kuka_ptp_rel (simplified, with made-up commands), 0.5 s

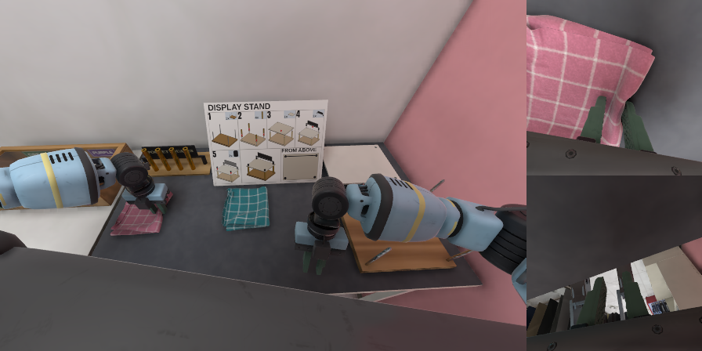R joints 84 31 -90 113 91 -90 83, 289 -95 872, -43 0 -90, -1 -100 0, 22. L joints 91 67 -103 100 76 -66 49, 420 414 813, -1 4 -100, 18 -98 -4, 23. Torso joints 473. Base. Head 8 50. Camera 144 11 1389, 64 9 -77, 14 -99 0

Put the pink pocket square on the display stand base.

R: PTP_REL {A1 0.01, A2 -0.10, A3 0.00, A4 -0.07, A5 0.01, A6 -0.03, A7 0.04}
L: PTP_REL {A1 -0.17, A2 0.85, A3 0.21, A4 -0.56, A5 0.62, A6 0.35, A7 -1.62}
L: GRIP(6.7)
